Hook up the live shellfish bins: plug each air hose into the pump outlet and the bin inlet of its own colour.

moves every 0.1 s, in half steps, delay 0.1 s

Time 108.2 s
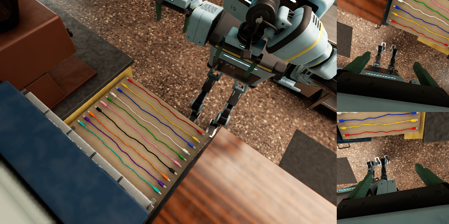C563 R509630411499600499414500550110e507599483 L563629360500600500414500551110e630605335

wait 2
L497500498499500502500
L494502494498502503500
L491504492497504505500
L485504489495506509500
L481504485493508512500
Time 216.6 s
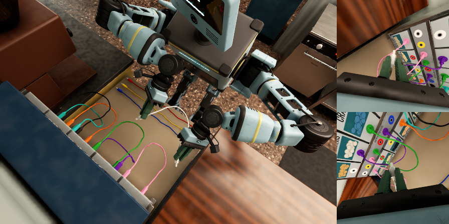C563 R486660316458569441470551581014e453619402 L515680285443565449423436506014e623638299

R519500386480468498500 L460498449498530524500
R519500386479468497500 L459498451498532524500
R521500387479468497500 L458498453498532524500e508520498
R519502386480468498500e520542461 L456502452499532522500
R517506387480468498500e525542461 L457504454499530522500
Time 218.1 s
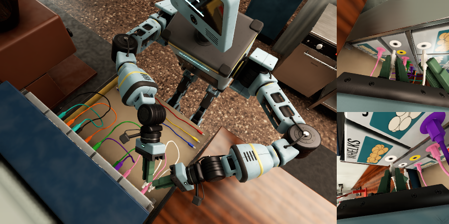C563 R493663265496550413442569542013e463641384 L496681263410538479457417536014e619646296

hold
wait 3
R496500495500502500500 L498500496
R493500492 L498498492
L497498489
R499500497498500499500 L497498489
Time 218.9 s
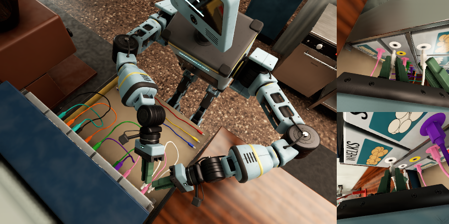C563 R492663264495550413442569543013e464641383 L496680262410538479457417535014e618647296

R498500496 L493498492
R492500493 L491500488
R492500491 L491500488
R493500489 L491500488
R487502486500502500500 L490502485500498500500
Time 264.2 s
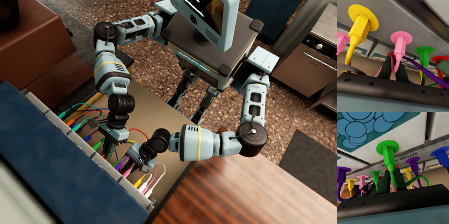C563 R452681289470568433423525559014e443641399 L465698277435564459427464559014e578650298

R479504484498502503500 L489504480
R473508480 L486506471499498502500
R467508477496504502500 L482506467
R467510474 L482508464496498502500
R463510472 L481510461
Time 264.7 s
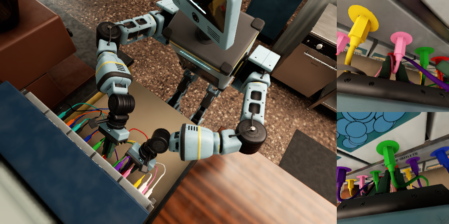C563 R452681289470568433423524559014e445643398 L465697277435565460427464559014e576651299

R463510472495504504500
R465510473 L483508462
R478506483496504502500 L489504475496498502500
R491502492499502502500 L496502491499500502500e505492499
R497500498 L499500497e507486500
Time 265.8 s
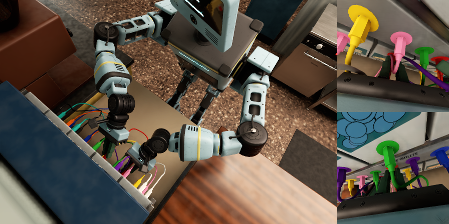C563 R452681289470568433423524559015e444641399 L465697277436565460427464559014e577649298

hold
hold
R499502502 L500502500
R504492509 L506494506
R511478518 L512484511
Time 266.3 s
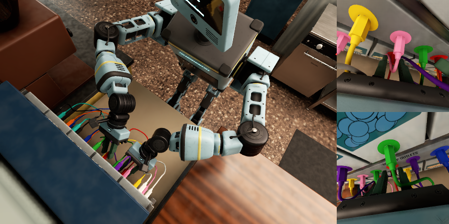C563 R452681290470568433423524559028e443641400 L466697278435565460428464559028e578649298

R522458534 L524468523
R532442549500498500500 L536454534
R540432558503496502500 L539446541498502496500
R544432560505494503500e498446536 L536446546496506491500
R538440566507492504500 L531448550494508487500
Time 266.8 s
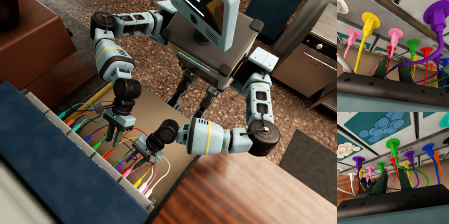C563 R460667301470568433422523558028e441630408 L474686286436566460428466561028e586641298

R530450575509492505500 L530448552494508487500
R516468588510492506500 L527444557494508487500
R503486594509492508540 L528442560492508486540
R486506596509492508540 L534448561493508484540e510448519
R473518595509492505540 L544458555495508485540e520452518
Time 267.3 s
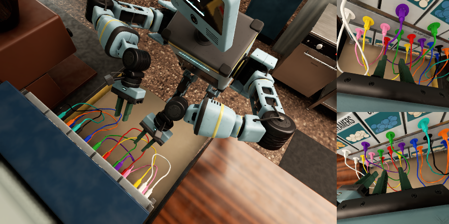C563 R465658324471571436417514553036e435624424 L482672301441570460430480568045e589628301

R465526593509492505540 L556468546494508487540
R464526590510492506540 L566480538494508487540
R464526590510492506538e472520588 L573494530494508487529
R465526588509492505500e475532587 L575504522494508487500e547512490
R466524582509494505500e476544578 L570512515495506488500e545522487
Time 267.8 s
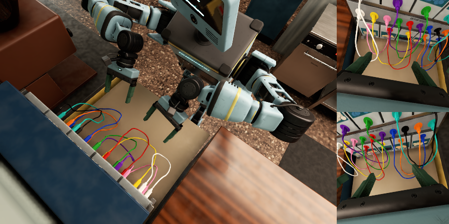C563 R456665349472575440412505548108e426630448 L499666312447574459433493574110e600624302

R470520568507494504500 L558516508497504489500
R477514547505496503500 L540512502498504492500
R487510530503498502500 L526508503
R495504513 L513504501499502497500
hold
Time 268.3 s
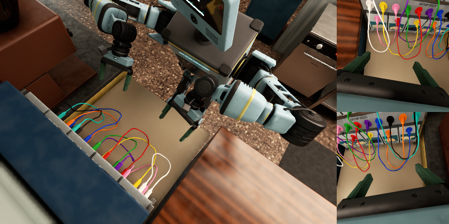C563 R450669363472576442410501544110e424637460 L511669314450577459436499577110e608626301

L498500499500500500500
hold
hold
hold
hold
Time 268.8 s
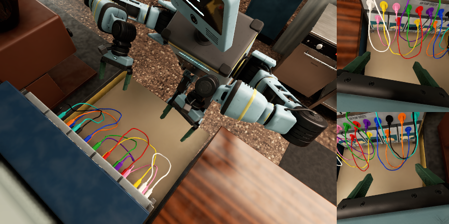C563 R450669363472577442410501544110e424637459 L511669314450577459436500577110e607626301

hold
hold
hold
hold
hold
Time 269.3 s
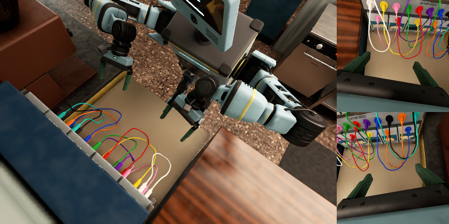C563 R450669363472577442410501544110e424637459 L511669314450577459436500577110e607626301

done
